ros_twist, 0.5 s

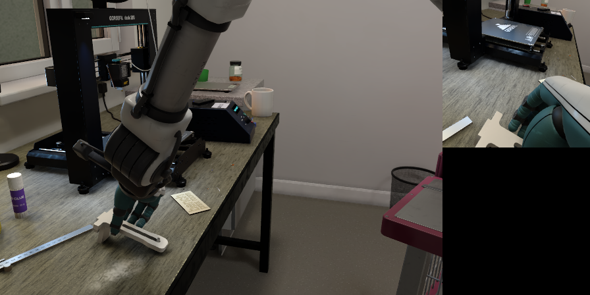R 584 -629 44, 20 -37 -90, -87 -49 1, 25, tips 15 24 124, 21 65 125, 4 62 125, -12 63 122. Camera 917 -70 399, -68 -65 -33, -69 72 0

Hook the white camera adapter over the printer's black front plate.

twist: {linear: {x: -0.001, y: -0.001, z: 0.032}, angular: {x: 0.00, y: 0.00, z: 0.00}}
gripper: {position: 0.007}
thumb: {thumb_x: 0.002, thumb_y: 0.027, thumb_z: -0.007}
index: {index_x: 0.000, index_y: -0.016, index_z: -0.005}
middle: {middle_x: 0.000, middle_y: -0.006, middle_z: -0.003}
ring: {ring_x: 0.000, ring_y: -0.006, ring_z: -0.003}
